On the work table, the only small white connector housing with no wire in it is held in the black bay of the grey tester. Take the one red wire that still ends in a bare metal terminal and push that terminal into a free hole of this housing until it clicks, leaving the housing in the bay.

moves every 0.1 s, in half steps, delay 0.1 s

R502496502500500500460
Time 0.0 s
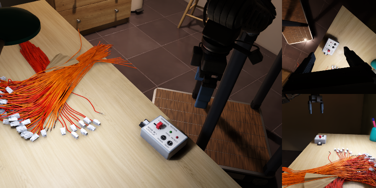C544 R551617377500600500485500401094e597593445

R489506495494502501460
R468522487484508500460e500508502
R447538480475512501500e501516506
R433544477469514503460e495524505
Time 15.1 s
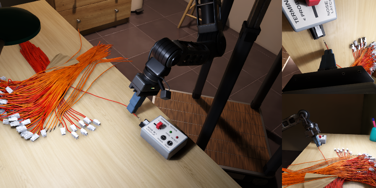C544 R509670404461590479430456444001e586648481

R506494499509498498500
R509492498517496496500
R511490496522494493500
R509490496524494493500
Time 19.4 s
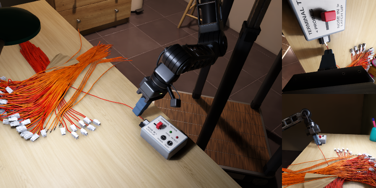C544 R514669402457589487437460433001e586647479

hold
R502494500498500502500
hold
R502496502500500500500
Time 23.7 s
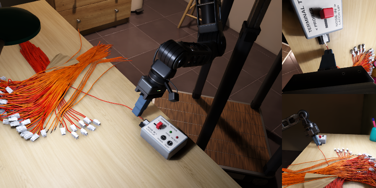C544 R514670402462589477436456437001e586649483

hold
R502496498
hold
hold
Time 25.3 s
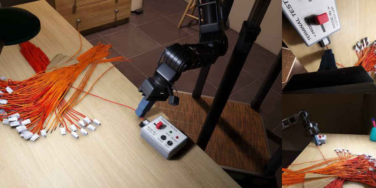C544 R516670401459589481424455452001e588648482

hold
hold
R503496503
R504494501
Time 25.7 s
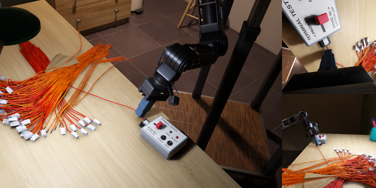C544 R516670401459589481424455452001e588648482

R506494499
R507496497
hold
hold
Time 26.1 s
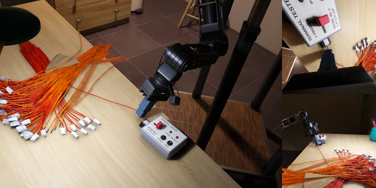C544 R517670401459589481424455452001e588648482

hold
hold
hold
R502496500
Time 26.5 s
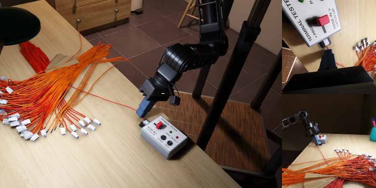C544 R517670401459589481424455452001e588648482

hold
R502498500
hold
hold
hold
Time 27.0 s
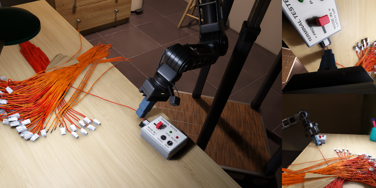C544 R517671401459589481424455452001e588648482

R505496495
R510496492
R510496494
hold
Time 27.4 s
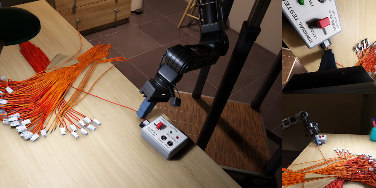C544 R517671400459589481424455452001e588647482

hold
hold
R504496501500500500513
hold
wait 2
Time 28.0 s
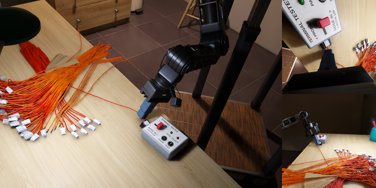C544 R518671400459589481424456452010e589647481

hold
hold
hold
hold
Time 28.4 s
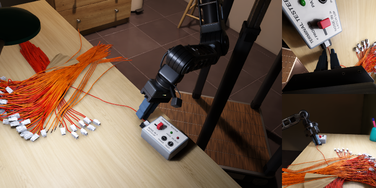C544 R518671400459589481424456452014e589647481

hold
hold
hold
R500498502
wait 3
R497498503498498500500
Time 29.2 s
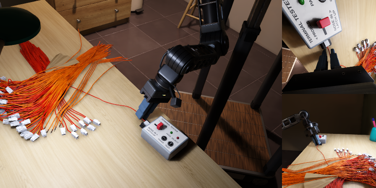C544 R518671400459589481424456452014e589647481

R492498507498494500486
hold
hold
R502498500
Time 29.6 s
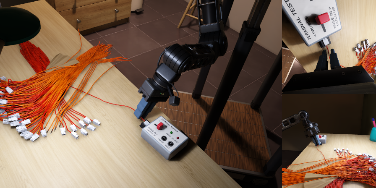C544 R516671400460589480425455450014e588648482

hold
hold
hold
hold
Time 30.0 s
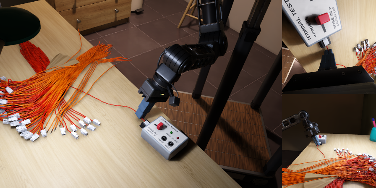C544 R516671400460589480425455450001e588648482

hold
R504494501500500498500
R504494499
R505496497500496500500
R502496498500484502500
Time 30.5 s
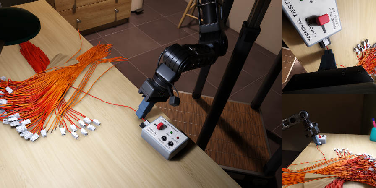C544 R517671400461590480426456450001e588648482

R498496498500470502500
R497496497498464502500
R498496498498462502500
R498496498498462502500
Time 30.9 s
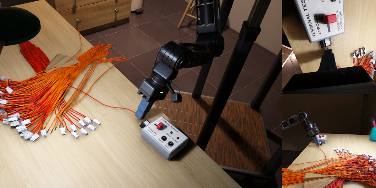C544 R516671399466589470441455433001e584651485

R498496498498462502500
R498496498498462502500
R498496498498462502500
R499496496496462499500
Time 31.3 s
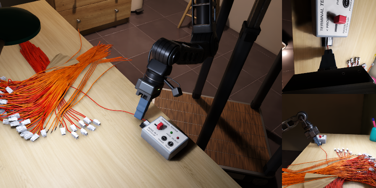C544 R515671398475588460462453420001e580653488

R501496496496466499500
R502496498498478502500e494500499
R502496500
hold
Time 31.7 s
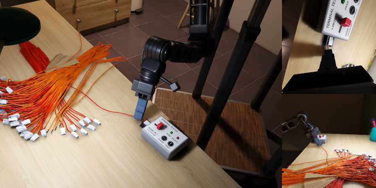C544 R515671397482588455476452416001e578654488

hold
R502496500500486498500
R502496498498470498500
R502498498498462498500
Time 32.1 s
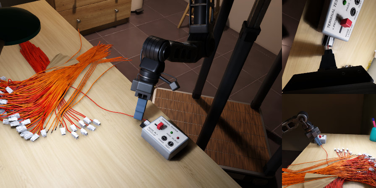C544 R515671397488588454484452414001e576654488

R502498498498462500500
R503496497496462499500
R505496497496464499500
R504496499498478500500
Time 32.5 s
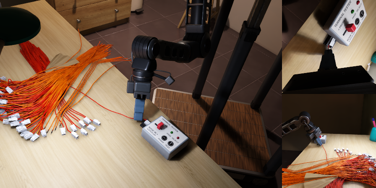C544 R516671396501587450508450414001e572653486

hold
hold
hold
hold
R503496505504514501500
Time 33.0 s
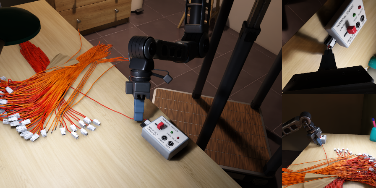C544 R516671396503587450511450414001e571653486

R503496507505530503500
R503496507507536504500
R503496507508536502500e526496495
R503496507506538499500
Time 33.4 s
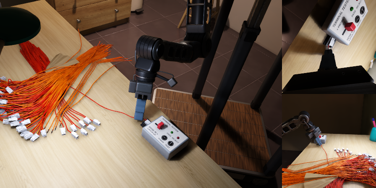C544 R516671397490589456490455411001e575653487

R505496507506538499500
R505496507507538497500
R505496507507538497500
R505496507507536497500
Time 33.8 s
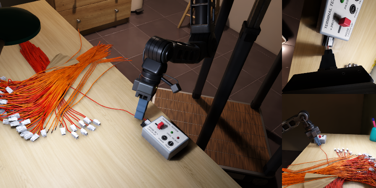C544 R516671398480591464465459416001e579652485

R505496505507536497500
R505496505507538497500
R507498506507538497500
R507498506505536497500
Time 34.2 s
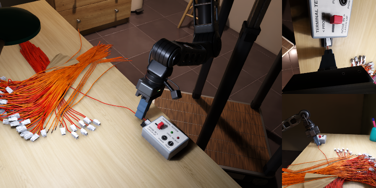C544 R517671399473593475442464427001e583649481

R505496505505534497500e519480480
R505496505503522497500
hold
hold
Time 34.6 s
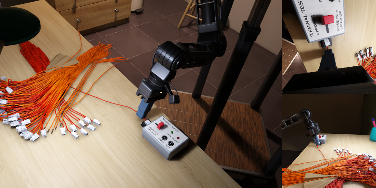C544 R517671400472594482430467437001e585646478

hold
hold
hold
R502496498
hold
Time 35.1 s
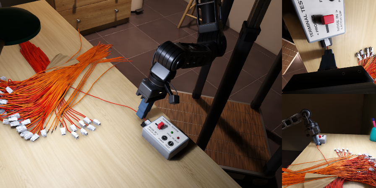C544 R517671400472594482430467437001e585646478

hold
hold
R504496501500500500511
hold
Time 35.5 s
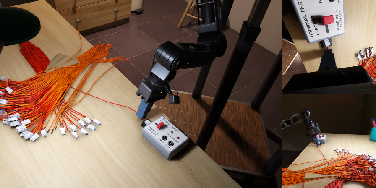C544 R517671400472594482430467437001e585646478

hold
hold
hold
hold
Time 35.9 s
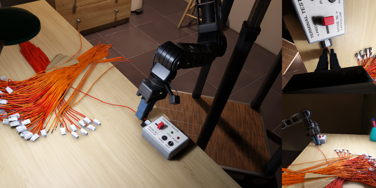C544 R518671400472594482430467437012e585646478

R502496500493500494500
R504496499485496484500
R505496497478494477500
R505496497475494474500
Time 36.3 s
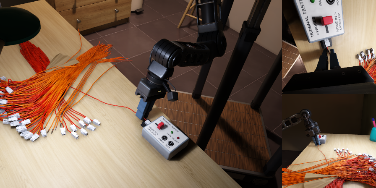C544 R518671399482594473428468438012e584646479

R507496497475494474500
R507494497475494474500
R505494497475494474500
R504494499475494474500
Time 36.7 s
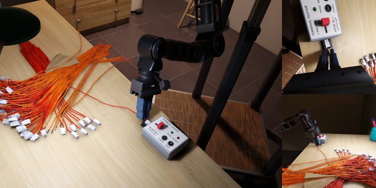C544 R519671398502589455425472440012e583647479

R504494499475494472500
R504492499475492472500
R504492499475492474500
R506492499475494474500
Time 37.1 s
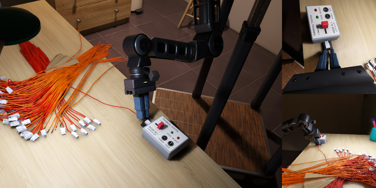C544 R520670398521578441423476441012e581647479

R504494501482496480500e496494491
R502494500490498490500
R502496500
hold
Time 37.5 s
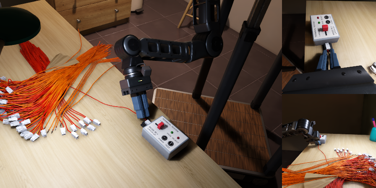C544 R520670398530569435422479442012e580647477

hold
hold
R502498502498492500500
R502498502497484497500
R502500502497480497500
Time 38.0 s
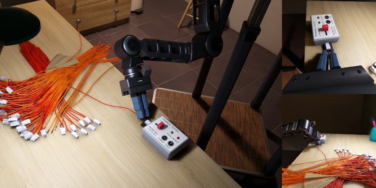C544 R520670398533569435424478439012e578646477

R502498500497482497500
R502498500497490497500
hold
R502496502
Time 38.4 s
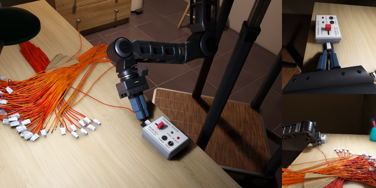C544 R520671398541567437430479432012e575646475

R502496502500500500488
hold
R502496500
hold
hold
